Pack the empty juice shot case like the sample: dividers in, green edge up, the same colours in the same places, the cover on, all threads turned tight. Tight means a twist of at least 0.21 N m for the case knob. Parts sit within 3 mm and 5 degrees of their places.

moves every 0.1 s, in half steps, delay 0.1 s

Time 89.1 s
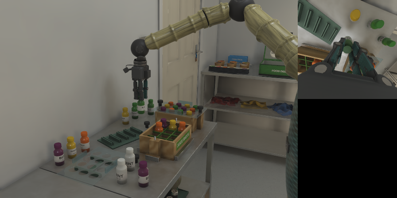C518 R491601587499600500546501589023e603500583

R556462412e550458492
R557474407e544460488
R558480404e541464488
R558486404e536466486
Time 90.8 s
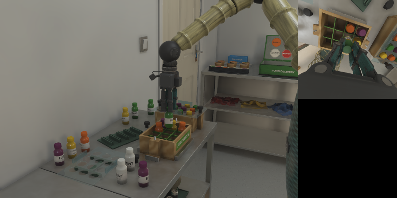C518 R519601541499600499546501589023e618484576

hold
R499518498
R500542500
R500564500e471520509
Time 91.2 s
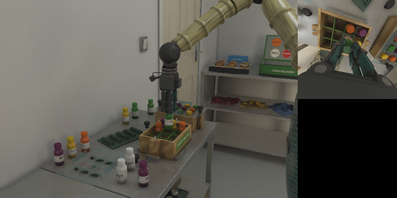C518 R519606541499600499546501589023e616485576

R499570498e467526510
R502562499e470520507
R502542499e479512502
R501524497e488508502
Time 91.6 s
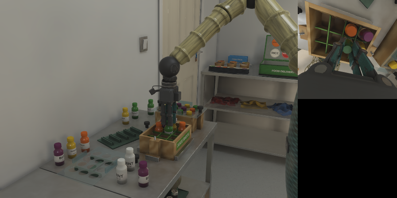C518 R519619541499600499546501589023e609490578

R499510498498500501510e496504500
R500502500
R500500500
hold
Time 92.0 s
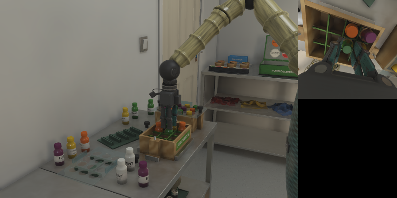C518 R519620541499600498546502589033e608490578

hold
hold
R500476500
R497450495502500499503e522484495
R492432472e517474484
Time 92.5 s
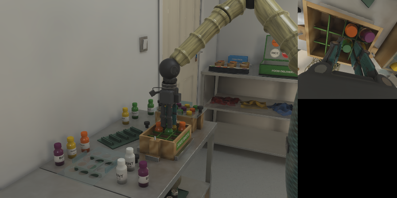C518 R519617541499600498546502589033e609489578

R484432448e499466471
R473454424e469466458
R466482405e442472449
R464498397e430478444
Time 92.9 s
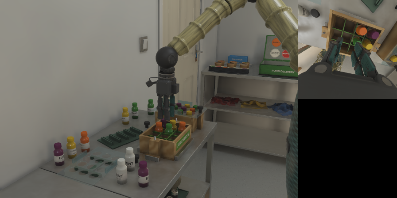C518 R514605525499600499546501589036e605482568

R466500396500500500504e429480442
R467500398e430484440
R466500396498500501506e431488437
R465502394e434490435
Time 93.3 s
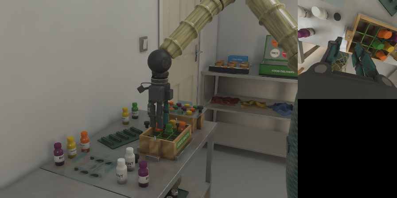C518 R506605503499600499546501589042e589478555

R464502397e436494434
R464500397e437496431
R466502396500500500500e439498431
R467508398e439504431
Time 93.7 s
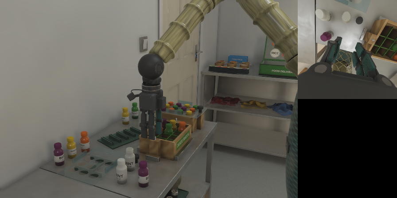C518 R499605480500600500546500589042e575476539

R469518406e442508433
R476534429e446516445
R484546456e455520462
R492542481e472518481
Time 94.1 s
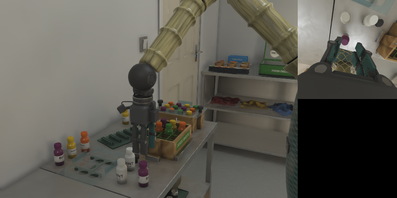C518 R493612465500600500546500589042e564479526

R498526496e486510494
R503510501e496504500
hold
R500502500
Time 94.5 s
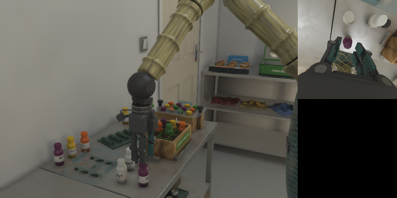C518 R493615464499600499546501589042e562481525

hold
hold
hold
R500516500
R498532501
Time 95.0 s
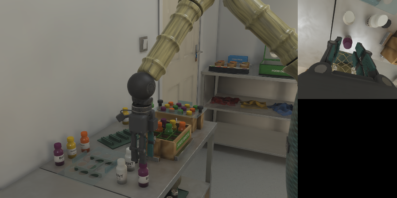C518 R493616464499600499546501589042e561481525

R498534501
R500526500
R502514499
hold
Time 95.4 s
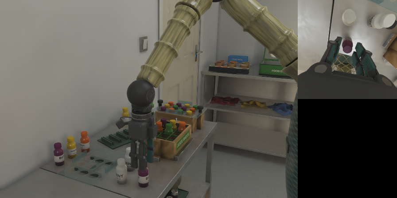C518 R493622464500600499546501589042e558483524

hold
R500498500500500500478
hold
hold
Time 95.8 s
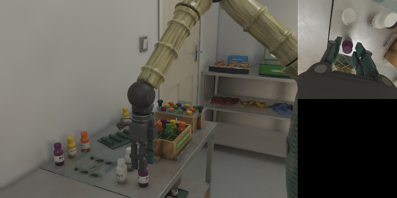C518 R493623464499600499546501589037e558483523

hold
hold
hold
R500480500500500500495e510494511
R503456505e525484518
